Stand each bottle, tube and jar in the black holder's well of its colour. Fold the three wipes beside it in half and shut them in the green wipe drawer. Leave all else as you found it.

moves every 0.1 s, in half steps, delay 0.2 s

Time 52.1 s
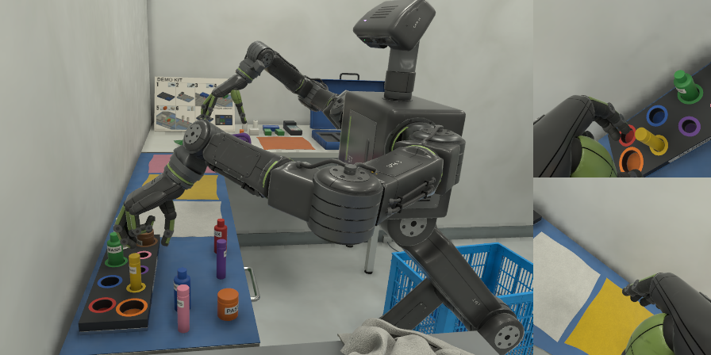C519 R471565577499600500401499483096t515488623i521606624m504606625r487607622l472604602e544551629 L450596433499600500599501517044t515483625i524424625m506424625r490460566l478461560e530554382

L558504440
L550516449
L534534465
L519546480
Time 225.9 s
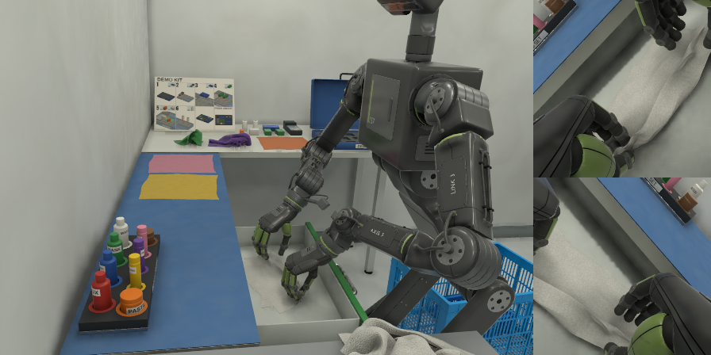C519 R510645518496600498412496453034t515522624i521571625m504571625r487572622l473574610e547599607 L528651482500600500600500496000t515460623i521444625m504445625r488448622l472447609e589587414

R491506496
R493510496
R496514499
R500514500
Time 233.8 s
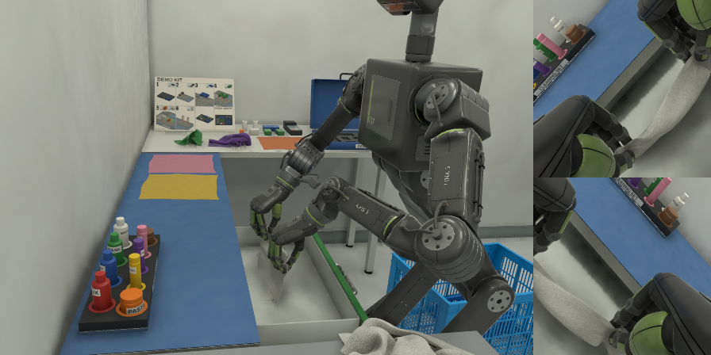C519 R504629517499600499410499456000t513537625i521549625m504549625r487547622l472549609e539597603 L517632481500600500600500491000t516460623i521444625m503446626r488450622l472448609e579582411

R498466501 L485466500500502500500
R498466501 L487466501
R495470503 L490468499
R498472501 L492468500
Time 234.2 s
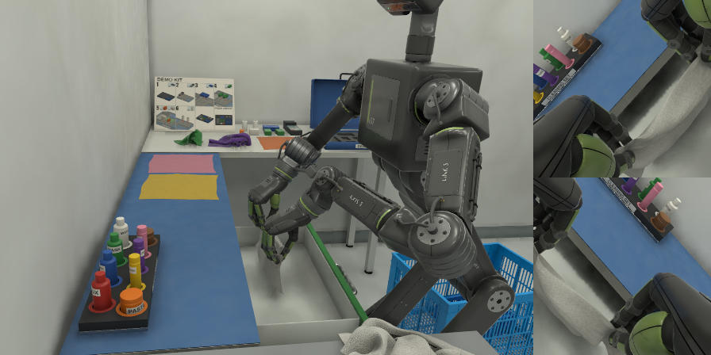C519 R503623517500600499410500456000t513537625i521549625m504549625r487547622l472549609e536595602 L513625481500600500599500489000t516460623i521444625m503446626r488450622l472448609e576580411

R500474502 L494470500
R500474502 L496472501
R498476501 L496476501
R498480501e486490497 L496478501
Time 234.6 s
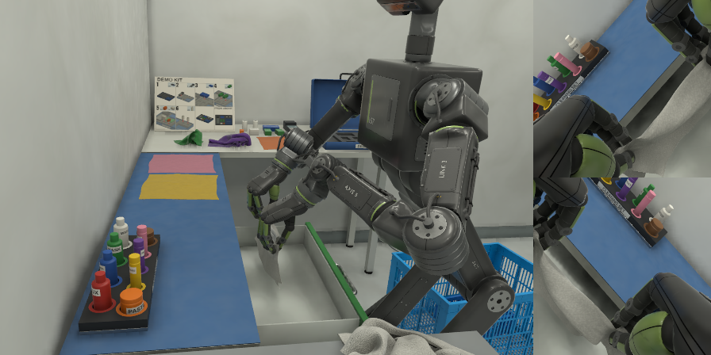C519 R502617517500600499410500456000t513537625i521549625m504549625r487547622l472549609e534594601 L511619480500600500599500489000t516460623i521444625m503446626r488450622l472448609e573578410

R500484502 L496480501
R500484502 L498482501
L500490502
hold
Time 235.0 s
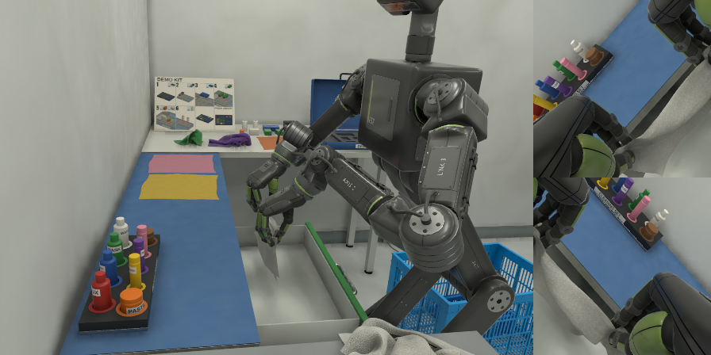C519 R502613517500600500410500456000t513537625i521549625m504549625r487547622l472549609e532592600 L510614480500600500599500489000t516460623i521444625m503446626r488450622l472448609e571576410

hold
hold
hold
hold
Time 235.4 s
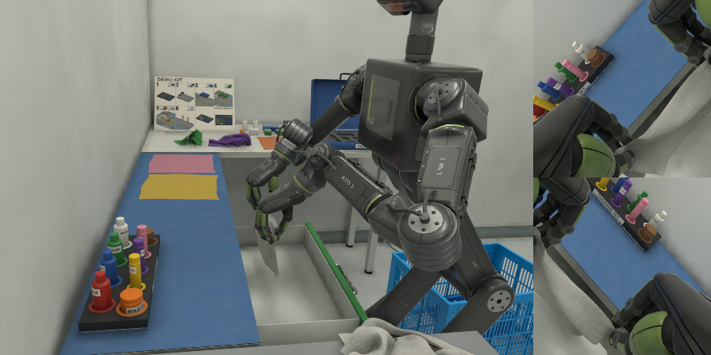C519 R502612517500600499410500456000t513537625i521549625m504549625r487547622l472549609e531592600 L510613480500600500599500489000t516460623i521444625m503446626r488450622l472448609e570576410

R500506502 L500506502
R496516501 L496516501
R494524500 L494524499
R494528500 L494526499
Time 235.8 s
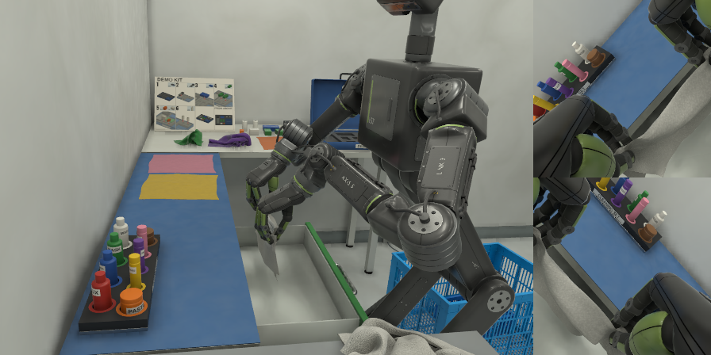C519 R502612517500600499410500456000t513537625i521549625m504549625r487547622l472549609e531592600 L509614480500600500599500489000t516460623i521444625m503446626r488450622l472448609e570576410

R494530500 L492528500
R494532500 L492532500
R496532499 L498534501e503506503
R502532500 L504532501
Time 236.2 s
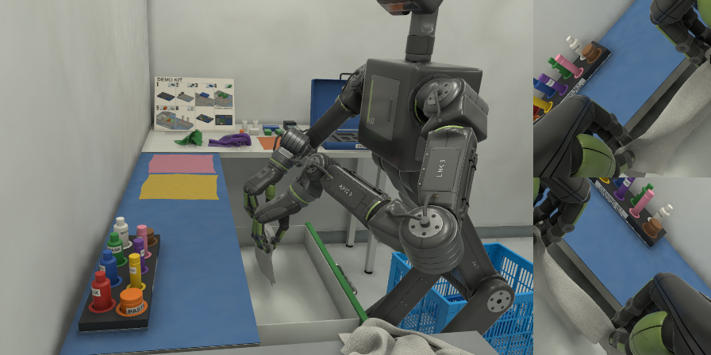C519 R500618517500600500410500456000t513537625i521549625m504549625r487547622l472549609e533593601 L508620480500600500599500489000t516460623i521444625m503446626r488450622l472448609e572578411

R514530503 L512528501
R521528505 L520526503
R526524505 L526526505
R525524506 L525524506
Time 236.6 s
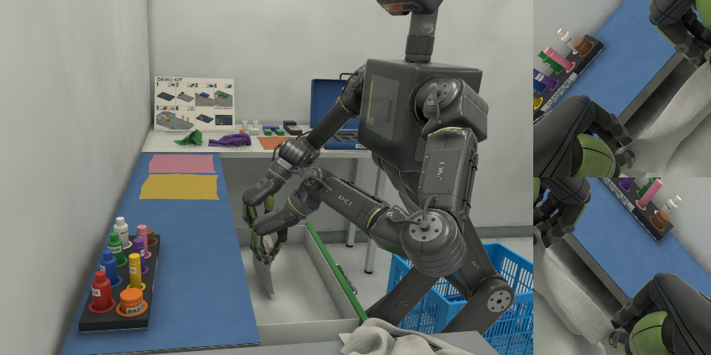C519 R500626517500600500410500456000t513537625i521549625m504549625r487547622l472549609e536595602 L508627480500600500599500489000t516460623i521444625m503446626r488450622l472448609e573580412

R525524506 L523522506
R524522504e513504507 L524520504
R522520504e511502507 L522518504
R522518504 L521518505
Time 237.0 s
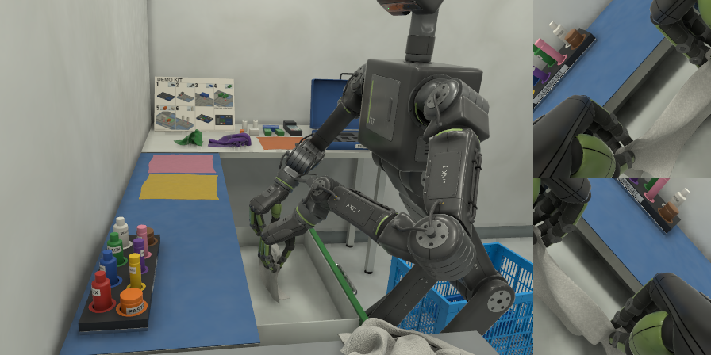C519 R505632518500600500410500456000t513537625i521549625m504549625r487547622l472549609e541597604 L513633481500600500599500489000t516460623i521444625m503446626r488450622l472448609e577582412

R519516505 L519516505
R517512504 L517514504
R516512504 L514510503
R512510503 L512510503
